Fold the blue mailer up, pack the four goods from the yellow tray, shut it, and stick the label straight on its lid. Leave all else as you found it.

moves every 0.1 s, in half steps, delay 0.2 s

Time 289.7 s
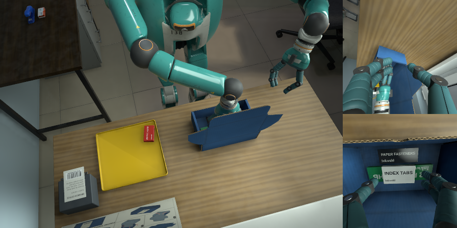C561 R538733363501600500598500522093t500444645i512554646m488555647e470658389 L592707385473588462564487425033t500526646i512476647m488476647e631681473

R444444495502558500500i500495500m500495500
R413466491500566500500t500501500i500499500m500499500
R397492490500568500500t500497500i500498500m500498500
R391500488502568500500t500498500e397484490
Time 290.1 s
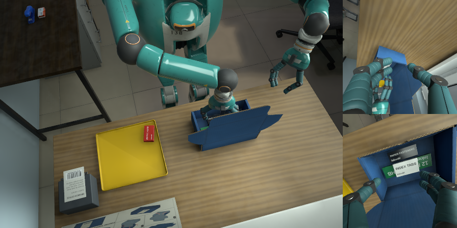C561 R529720362500600500600500490083t500450645i512550646m488550646e462649385 L592707385473588462564487425033t500526646i512476647m488476647e631681473

R391498488502568500500t500503500i500495500m500495500e400480497
R389498488502568500500t500502500i500499500m500499500
R391502490502568500500
R393508492502568500500
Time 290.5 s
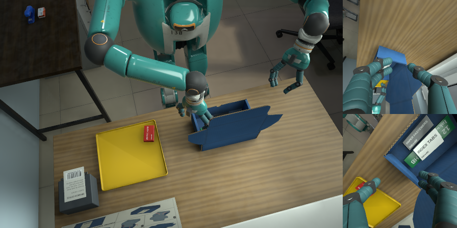C561 R505720360500600500582499442081t500450645i512547646m488547646e439645383 L592707385473588462564487425033t500526646i512476647m488476647e631681473

R394516494500568502500
R394524496500566502500e419496526
R396532498502566500500e424498530
R398536499502566500500e428504532
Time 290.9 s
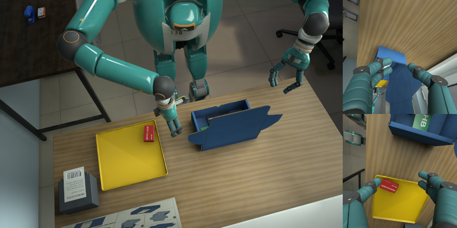C561 R481722358500600499542500409080t500450645i512547646m488548646e418644386 L592707385473588462564487425033t500526646i512476647m488476647e631681473

R414534501500556500500e441506527
R456518500500530500500
hold
R502498500
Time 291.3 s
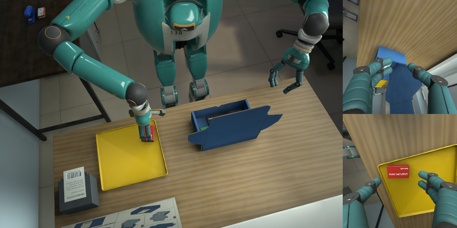C561 R461729358500600500499500400080t500450645i512547646m488548646e402644393 L591707385473588462564487425033t500526646i512476647m488476647e631681473

hold
R500512500
R500544502
R500564502
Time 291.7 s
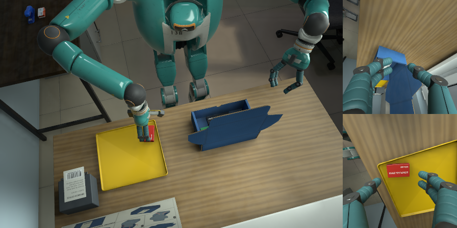C561 R461730358500600500498500400080t500450645i512547646m488548646e401645394 L592707385473588462564487425033t500526646i512476647m488476647e631681473

R500554502
R500536500
R500528500
R500524500
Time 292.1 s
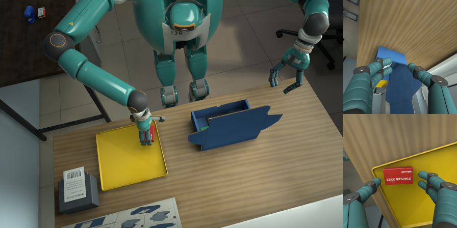C561 R461741359500600500498500400080t500450645i512547646m488548646e403650393 L592707385473588462564487425033t500526646i512476647m488476647e631681473

R498514500
hold
R500500500
Rt500504500i500495500m500495500
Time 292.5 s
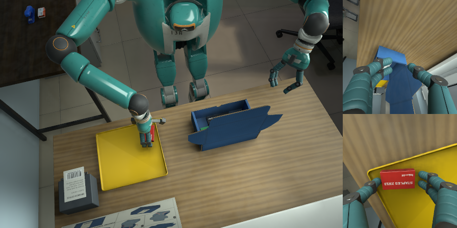C561 R461745359500600500498500400080t500450645i512547646m488548646e404653392 L592707385473588462564487425033t500526646i512476647m488476647e631681473

hold
Ri500495500m500495500
Rt500503500i500495500m500495500
Rt500503500i500495500m500495500
Rt500503500i500495500m500495500
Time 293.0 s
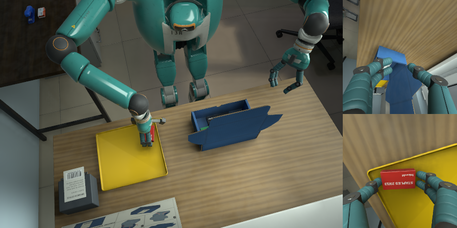C561 R461745359500600500498500400073t500454645i512543646m488543646e404653392 L592707385473588462564487425033t500526646i512476647m488476647e631681473

Rt500505500i500495500m500495500
Rt500501500i500499500m500499500
Rt500505500i500497500m500497500
Rt500509500i500495500m500495500
Rt500510499i500493499m500493499
hold
Rt500510499i500492499m500492499
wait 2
R500470500
R500440500500498500500
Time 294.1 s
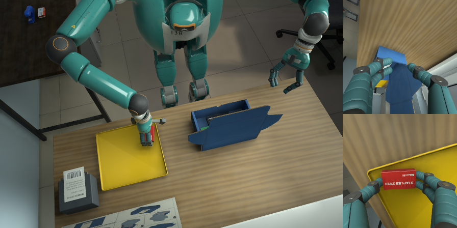C561 R461745359500600500498500400065t500457645i512539646m488539646e404653392 L592707385473588462564487425033t500526646i512476647m488476647e631681473

R500422500498482500500e490452507
R504420502500462500500
R522424499500454500500
R542438500500452502500
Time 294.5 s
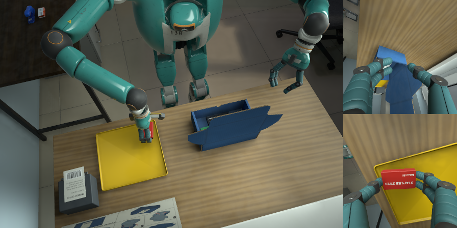C561 R461734359500600500504500400065t500457645i512539646m488539646e402647393 L592707385473588462564487425033t500526646i512476647m488476647e631681473

R564460499500452502500
R578482500500454500500
R586494501500454500500
R584496499500454500500e573502472
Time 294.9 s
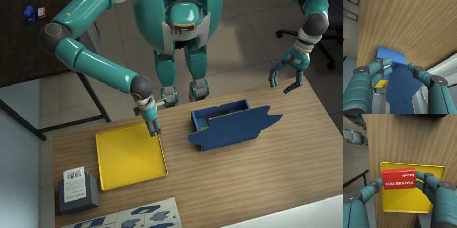C561 R470721359500600499539499408065t500457645i512539646m488539646e406641391 L592707385473588462564487425033t500526646i512476647m488476647e631681473

R586498501500452500500
R586498503500452500500
R585498507500454500500
R583502508498454500500
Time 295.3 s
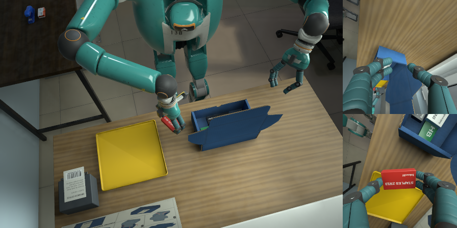C561 R489720359500600500569500428065t500457645i512539646m488539646e422643385 L592707385473588462565487425033t500526646i512476647m488476647e631681473

R585502507498454500500
R585502509500454500500e580506498
R585502509500454500500e580506502
R585502509500452498500e580508506
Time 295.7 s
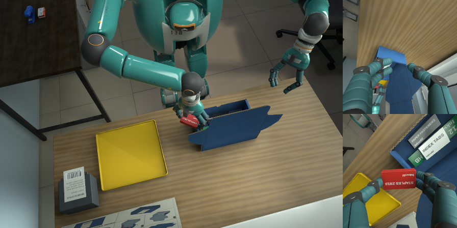C561 R507720360500600500590500457065t500457645i512539646m488539646e438645383 L592707385474588462564487425033t500526646i512476647m488476647e631681473

R583504510500452498500
R583504508498452500500
R572516506498452500500
R556530507498456500500
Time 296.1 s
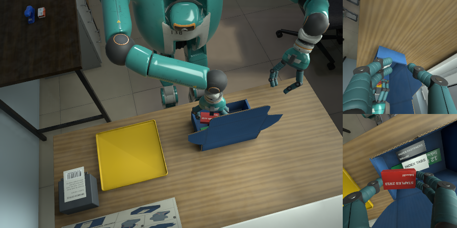C561 R526721362500600500600500491065t500457645i512539646m488539646e456647384 L592707385473588462564487425033t500526646i512476647m488476647e631681473

R530540504500474500500
R510540499
R500540498
R498540500498500498500
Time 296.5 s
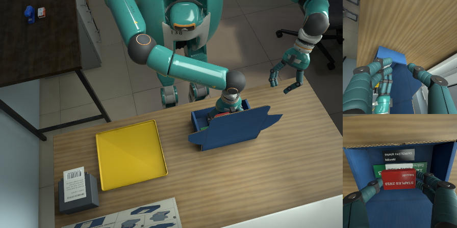C561 R538728363499600500598501521065t500457645i512539646m488539646e470654388 L592707385473588462564487425033t500526646i512476647m488476647e631681473

R498532500
R500524500
R500518500
R500518500t500507500i500494500m500494500
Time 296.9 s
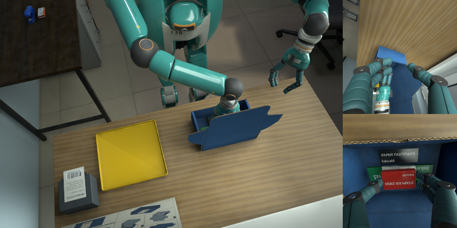C561 R538735363500600500598500521065t500457645i512539646m488539646e470658389 L592707385473588462564487425033t500526646i512476647m488476647e631681473

Rt500502500i500498500m500498500
R500500500t500499500i500501500m500501500
Rt500498500i500502500m500502500
Rt500497500i500504500m500504500
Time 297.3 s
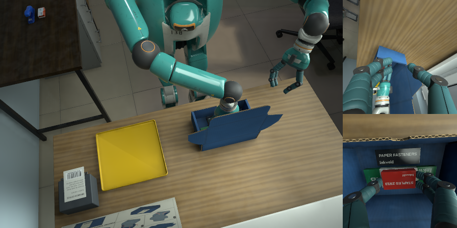C561 R538738363500600500598500521066t500456645i512539647m488539647e471660389 L592707385473588462564487425033t500526646i512476647m488476647e631681473

Rt500496500i500505500m500505500
Ri500506500m500505500
Rt500499500i500504500m500504500
E502500
